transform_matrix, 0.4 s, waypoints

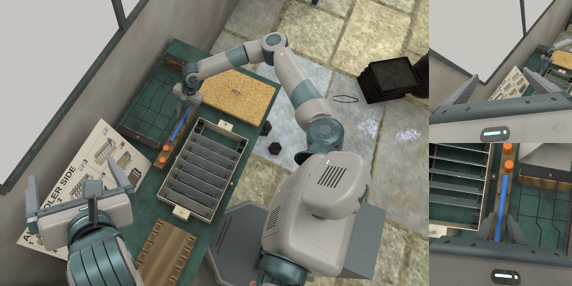R 601 -319 88, 1 34 -94, 100 -4 0, 39. L 576 198 847, 66 -44 -61, -69 -68 -25, 128. Base. Camera 308 267 1460, 8 -36 -93, -92 -39 7
right matrix: 0.038 0.999 0.012 0.601 0.940 -0.040 0.338 -0.319 0.338 -0.001 -0.941 0.088; gripper: 0.039
left matrix: 0.312 -0.688 0.655 0.576 -0.583 -0.683 -0.440 0.198 0.750 -0.245 -0.614 0.847; gripper: 0.128
base: 0.000 0.000 0.000

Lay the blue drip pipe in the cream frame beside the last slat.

right matrix: 0.038 0.999 0.014 0.601 0.940 -0.041 0.338 -0.315 0.338 0.000 -0.941 0.075
left matrix: 0.312 -0.688 0.655 0.576 -0.582 -0.683 -0.441 0.198 0.751 -0.244 -0.613 0.847
